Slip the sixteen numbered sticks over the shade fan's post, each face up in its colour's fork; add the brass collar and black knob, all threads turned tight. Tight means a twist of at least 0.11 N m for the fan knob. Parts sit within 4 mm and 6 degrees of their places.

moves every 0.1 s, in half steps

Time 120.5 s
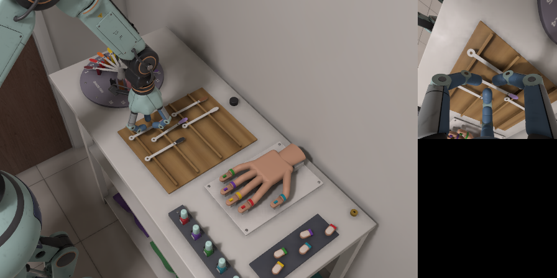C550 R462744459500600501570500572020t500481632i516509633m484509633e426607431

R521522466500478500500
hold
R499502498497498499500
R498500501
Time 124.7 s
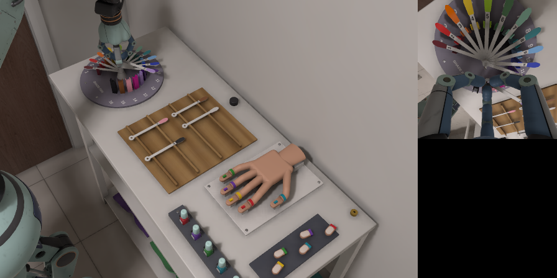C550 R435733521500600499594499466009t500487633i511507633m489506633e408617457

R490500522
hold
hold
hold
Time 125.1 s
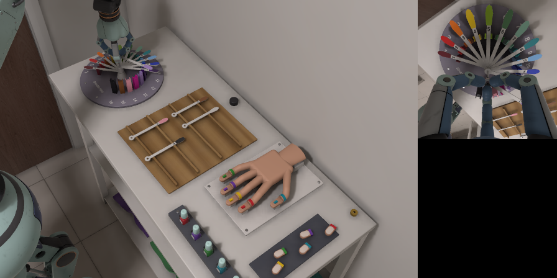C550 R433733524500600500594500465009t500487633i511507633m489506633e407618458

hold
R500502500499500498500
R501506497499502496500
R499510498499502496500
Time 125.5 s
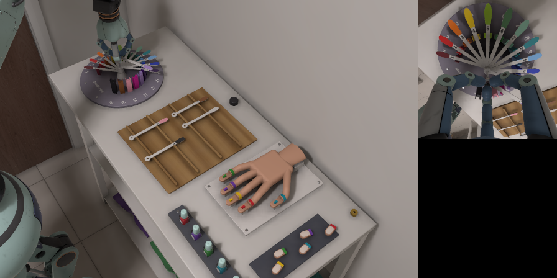C550 R434734523502600500593498464009t500487633i511507633m489506633e407619459

R500512500
R500512500
R500510500
R500510500
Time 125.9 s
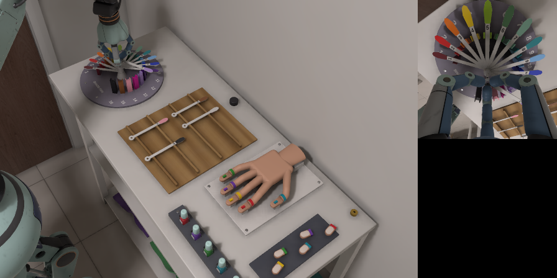C550 R433736523502600499593498464009t500487633i511507633m489506633e407620459

R500510500
R500510500
R500510500
R500510500
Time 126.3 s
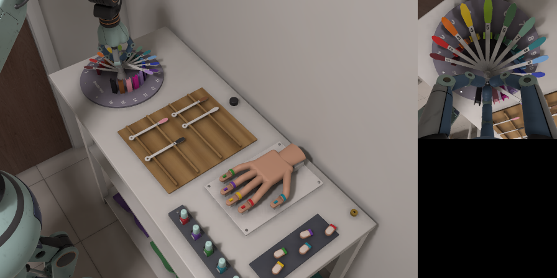C550 R433738523502600499593498464009t500487633i511507633m489506633e408621460

R500510500
R500512500
R500512500
R500508500
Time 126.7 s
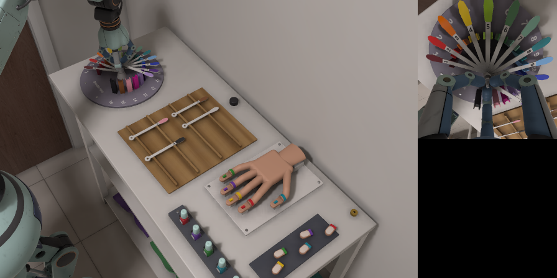C550 R433741523502600499593498464009t500487633i511507633m489506633e408622461

hold
hold
R500506500t500502499i496497497
R500510500
R500512500
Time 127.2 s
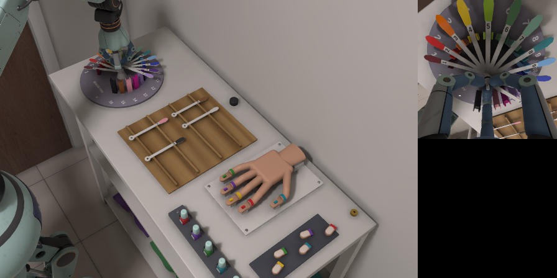C550 R433742523502600499593498464009t500487633i511506633m489506633e408623462

R500510500
R500506500
hold
hold
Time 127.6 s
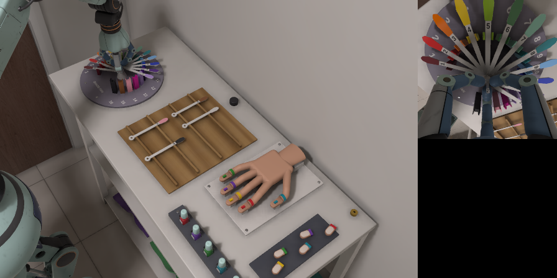C550 R433743523502600499593498464009t500487633i511506633m489506633e408624462

Rt500502499i497498498m504499498
Rt500501499i499499499m501500499
R500498500t500499500i501501500m499501500
R502492499t500496500i503502500m497502500
R502476499t500494500i505503500m495503500
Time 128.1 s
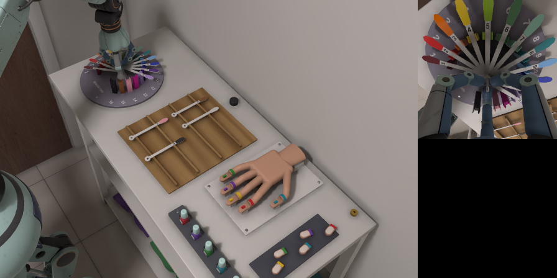C550 R434742523502600499593498464013t500484633i513507633m488507633e408623462

R506458494m495503500
R526452470500492500500t500498500
R551456443498482501500
R572476424498464501500
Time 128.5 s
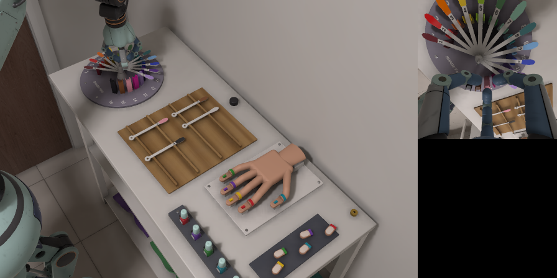C550 R441733515502600500596498473021t500481633i516509633m484509633e410616455

R582500415498448501500
R586510409498436501500
R586510409498430501500
R586510409498426501500
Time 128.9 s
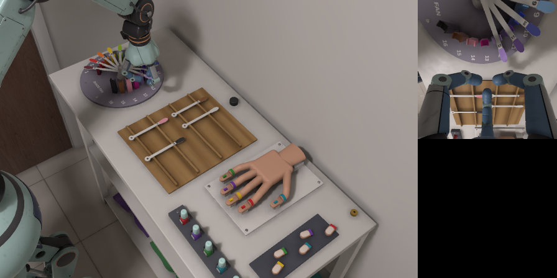C550 R460734496501600500598499521022t500481633i516509633m483509633e419613446

R587510411498426501500
R587512411500430500500
R587512411500436500500
R580522415498450501500
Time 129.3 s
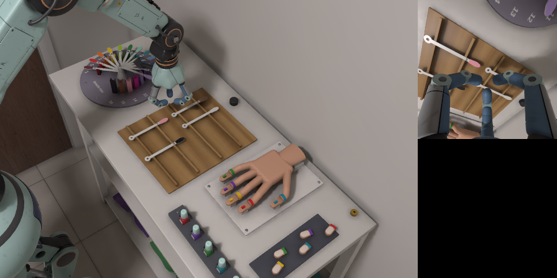C550 R478737477500600501577500564022t500481633i516509633m483509633e428614437

R569534427497466499500
R545544452499482498500
R519546481
R505530496
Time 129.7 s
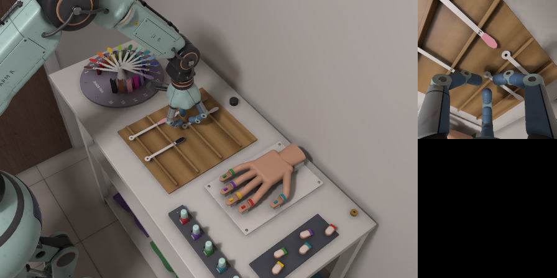C550 R486746468500600500569500573022t500481633i516509633m483509633e436620434

R500510500
hold
hold
hold
R501504502
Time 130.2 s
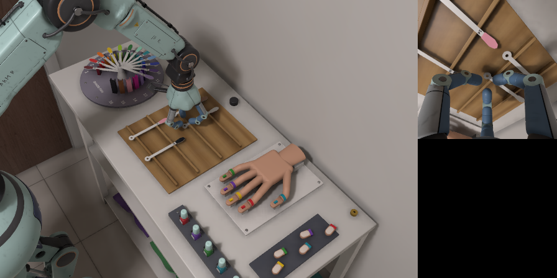C550 R486747468500600500569500573022t500481633i516509633m483509633e437620434

R499510503
R498512501
R500510500500498500500
R500510500
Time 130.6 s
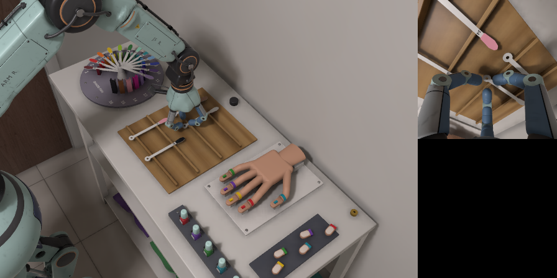C550 R486749468500600500568500573022t500481633i516509633m483509633e437622435

R500512500
R500512500
R500512500
R500510500
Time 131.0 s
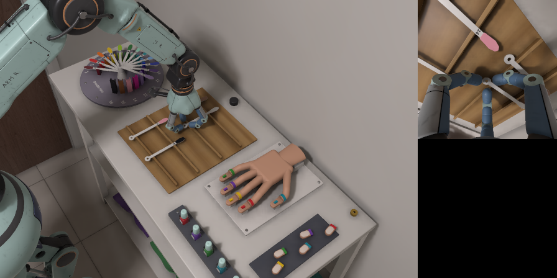C550 R486751468500600500568500573022t500481633i516509633m483509633e438623436

hold
hold
Rt500505500i496498500m504498500
Rt500506500i495497500m505498500
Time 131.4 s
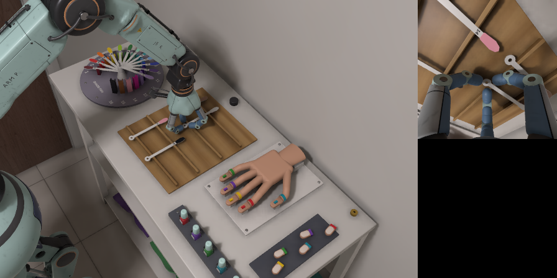C550 R486752468500600500568500573018t500484633i515509633m485508633e438624436

Rt500506500m505498500
R500502500t500505500i495497500m505497500
Rt500505500i495497500m505497500
Rt500500499i499499499m501500499
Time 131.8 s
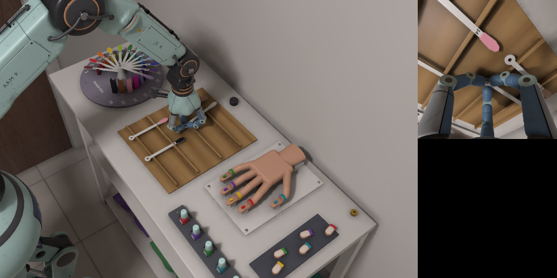C550 R486752468500600500568500573009t500488635i511506634m489506634e438624436

Rt500502497i496498496m503498497
Rt500503496i495498495m504498496
hold
R500494500t500503498i495498497m504498498
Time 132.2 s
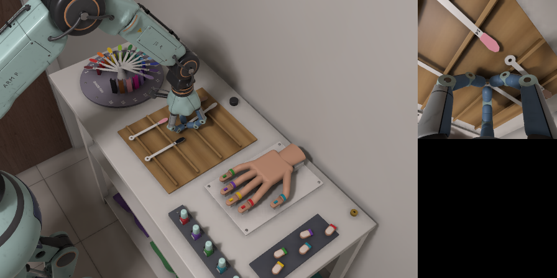C550 R486752468500600500568500573010t500488633i511506633m488506633e438624436

R500488500
R500480500
R498478501
R498474501498498501500
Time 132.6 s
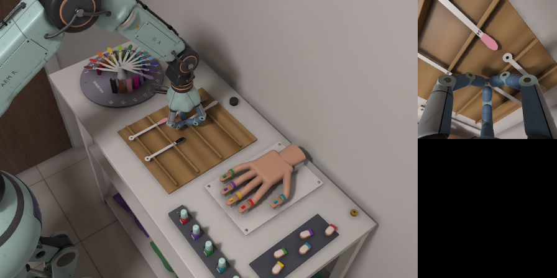C550 R486748468500600500568500573009t500488633i511506633m488506633e437621435

R497470503496496501500
R496466506492490501500
R491464505487484498500
R488462508482480497500
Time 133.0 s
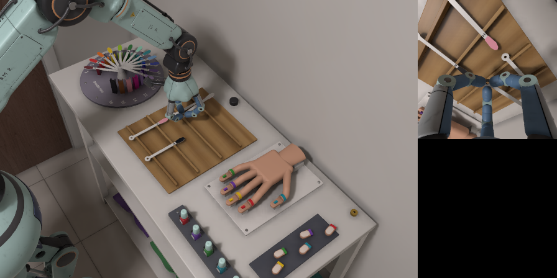C550 R484740469501600493561505579009t500488633i511507633m488506633e434618435

R485460511478476497500
R483462512473474496500
R479460513471470495500
R475462514468468492500
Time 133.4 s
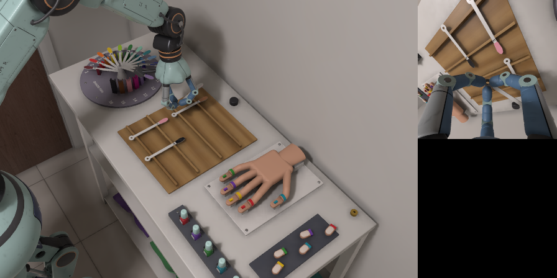C550 R481731471508596475544519588009t500488633i511507633m488506633e428616440

R474464517465466488500
R472466517460464486500
R470468518457462484500
R468472517454462481500
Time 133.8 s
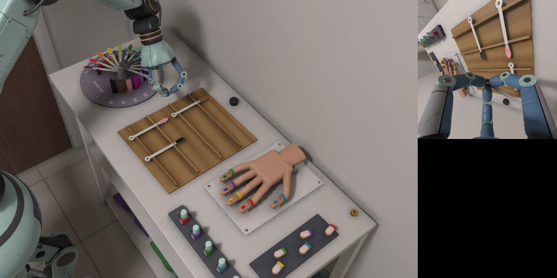C550 R475724474528583452522543588009t500488633i511507633m488506633e420616448

R468476517453460477500i497497498m505498497
R468480517450458476500
R466484517448456475500
R465492516449454472500
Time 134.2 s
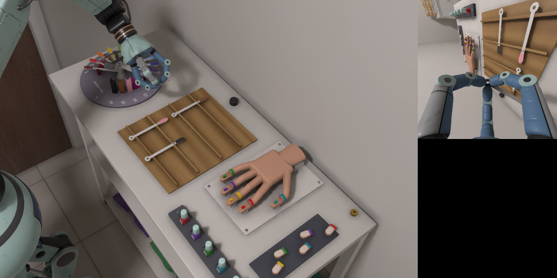C550 R469719478559555441506570571009t500488633i512506633m489507633e411620458

R467498515449452472500
R466502513447452473500
R468504512449452472500
R470504512452450474500
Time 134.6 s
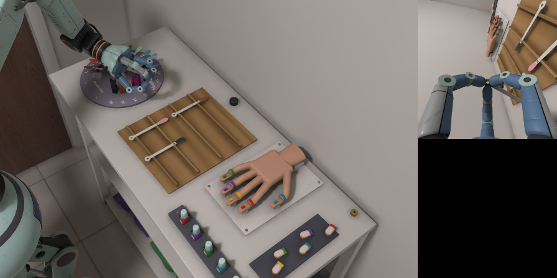C550 R463718481587519454502591541009t500488633i512506633m489507633e402628467

R471504509454452475500
R473506509457454476500
R475506508461456477500
R479506507466458479500
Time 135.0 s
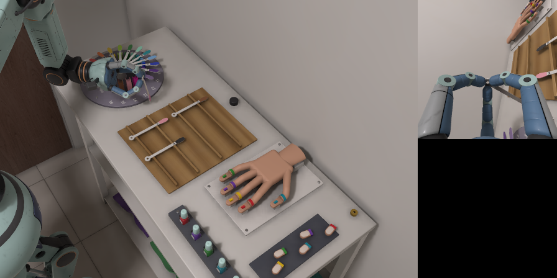C550 R457718484599493485509599513009t500488633i512506633m489507633e398636473

R481506506472462484500
R482508504474466485500
R486510502477468487500i495498497m504497497
R490512503482472491500
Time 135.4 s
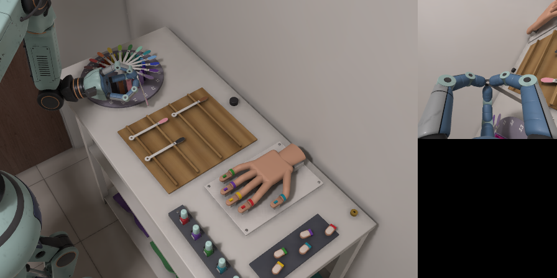C550 R454720486598483512517599498009t500488633i512506633m489507633e399643475

R492512502487476492500
R496512499491482492500
R497512499492486494500
R500510500495492497500
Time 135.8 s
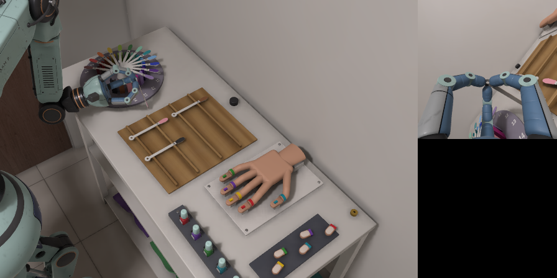C550 R453722486595480526522597494009t500488633i511506633m489506633e402647476

R500510500
R500510500
R500508500
hold
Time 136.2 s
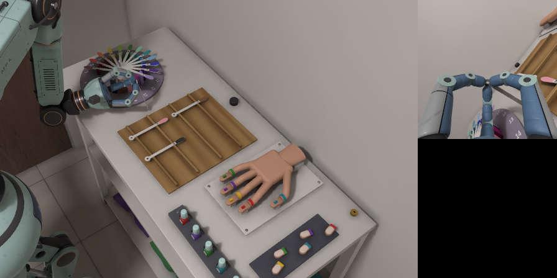C550 R453724486594480526522597494009t500488633i511506633m489506633e403650476

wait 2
R500502500
R500506500
R500508500
R500506500
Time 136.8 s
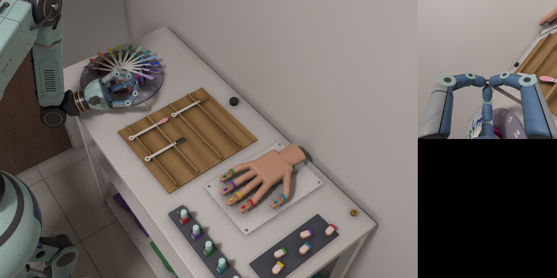C550 R453725486594480526522597494009t500488633i511506633m489506633e403651477

R500504500
R500500500
hold
hold
